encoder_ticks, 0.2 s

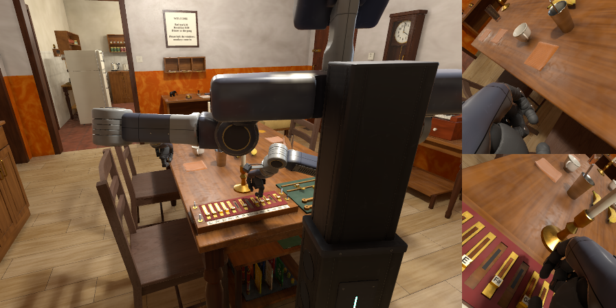R joints 0 35 -74 99 2 -86 59, 380 114 840, 1 2 -100, 94 35 2, 13, tips 17 27 107, 18 67 107, 7 43 74, -10 41 64, -22 39 59. L joints 83 92 -104 82 105 -40 -16, 501 466 933, 0 0 -100, -99 16 0, 14, tips 18 -26 107, 17 -67 108, 7 -44 74, -10 -40 66, -21 -39 59. Torso joints 575. Base. Camera -535 271 1375, 93 -6 -36, -7 -100 -1
2045,2446,1203,3172,2074,1071,2717,13,17,27,107,18,67,107,7,43,74,-10,41,64,-22,39,59,2994,3100,866,2985,3238,1590,1862,14,18,-26,107,17,-67,108,7,-44,74,-10,-40,66,-21,-39,59,575,0,0,2048

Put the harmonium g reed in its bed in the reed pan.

2242,2396,1140,3245,2077,1103,2610,13,18,27,107,18,67,107,7,43,75,-10,41,66,-21,39,59,2995,3099,866,2984,3238,1589,1861,14,18,-26,107,18,-68,107,7,-44,74,-10,-40,66,-21,-39,59,575,0,0,2048
